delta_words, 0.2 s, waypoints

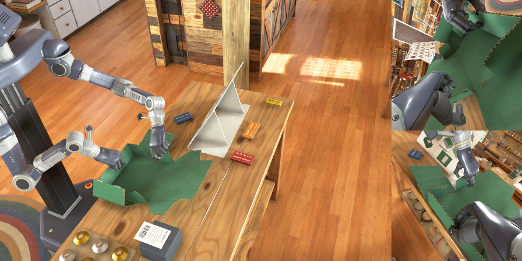R -455 1114 1058, 0 99 15, 100 0 1, 3, tips 22 36 124, 21 57 124, 6 51 120, -10 40 66, -22 39 59. L -240 1108 1104, 36 93 -13, 35 0 94, 26, tips 16 -19 107, 16 -75 108, 6 -44 74, -10 -40 66, -22 -39 60. Base. Camera 1169, -6 66 75, 100 9 0

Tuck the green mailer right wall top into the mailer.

R left 4 up 1 away 2 open 38t494478500i501523502m500524505r500501501l501500501 L right 2 down 2 near 1 tipaway 0 open 1t500500500i500500500m500500500l500500500 B500500500
